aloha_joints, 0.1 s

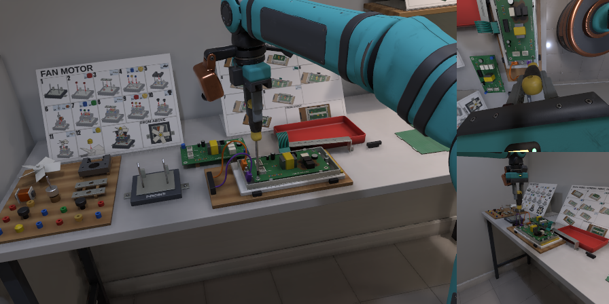R joints -30 -2 89 -2 93 -82, 560 277 224, 1 -3 -100, -93 -37 0, 31. Camera -210 266 566, 86 9 -50, 5 -100 -8
[-0.517, -0.036, 1.554, -0.027, 1.626, -1.439, 0.28]

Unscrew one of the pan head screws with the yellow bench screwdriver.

[-0.513, -0.029, 1.545, -0.020, 1.643, -0.849, 0.00]
